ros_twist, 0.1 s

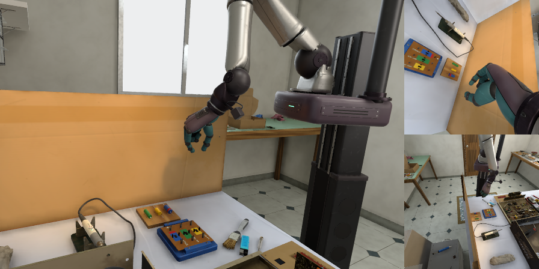R 434 61 252, -12 -41 -91, 99 6 -16, 10, tips 15 29 124, 15 64 125, 6 44 75, -10 40 66, -22 39 59. Base. Camera 552 877 465, -15 -97 -20, -99 14 7

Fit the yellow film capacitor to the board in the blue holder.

twist: {linear: {x: -0.018, y: 0.073, z: -0.203}, angular: {x: -0.53, y: 0.15, z: 0.09}}
gripper: {position: 0.010}
thumb: {thumb_x: 0.000, thumb_y: 0.000, thumb_z: 0.000}
index: {index_x: 0.000, index_y: 0.000, index_z: 0.000}
middle: {middle_x: 0.000, middle_y: 0.000, middle_z: 0.000}
ring: {ring_x: 0.000, ring_y: 0.000, ring_z: 0.000}
little: {little_x: 0.000, little_y: 0.000, little_z: 0.000}
cmd_vel: {linear: {x: 0.000, y: 0.000}, angular: {z: 0.00}}
